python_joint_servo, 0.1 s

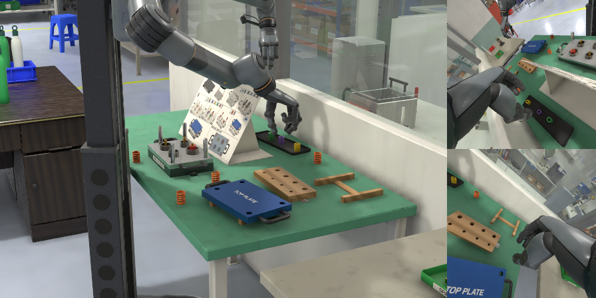R joints 18 79 -60 126 19 -36 57, 463 -221 252, 0 0 -100, 92 40 1, 24, tips 17 26 124, 25 67 124, 6 67 124, -13 40 66. L joints -10 85 -6 104 120 -66 -79, 412 415 309, -1 -1 -100, -20 98 0, 44, tips 17 -17 124, 26 -77 125, 6 -77 125, -13 -40 66. Torso joints 928. Base. Camera 419 -2049 828, -6 94 -33, 100 7 -1
right.servo_j([0.310, 1.384, -1.053, 2.196, 0.333, -0.625, 0.996])
right.gripper.move(0.024)
right.move_thumb(0.017, 0.026, 0.124)
right.move_index(0.025, 0.067, 0.124)
right.move_middle(0.006, 0.067, 0.124)
right.move_ring(-0.013, 0.040, 0.066)
left.servo_j([-0.171, 1.490, -0.097, 1.813, 2.091, -1.146, -1.383])
left.gripper.move(0.044)
left.move_thumb(0.017, -0.017, 0.124)
left.move_index(0.026, -0.077, 0.125)
left.move_middle(0.006, -0.077, 0.125)
left.move_ring(-0.013, -0.040, 0.066)
torso.move(0.928)
base.move(0.000, 0.000, 0.000)

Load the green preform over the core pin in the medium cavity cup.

right.servo_j([0.315, 1.389, -1.053, 2.198, 0.342, -0.624, 0.994])
right.move_thumb(0.017, 0.026, 0.123)
right.move_index(0.026, 0.068, 0.124)
right.move_ring(-0.013, 0.040, 0.067)
left.servo_j([-0.015, 1.356, -0.262, 1.682, 1.979, -1.151, -1.411])
left.gripper.move(0.043)
torso.move(0.925)
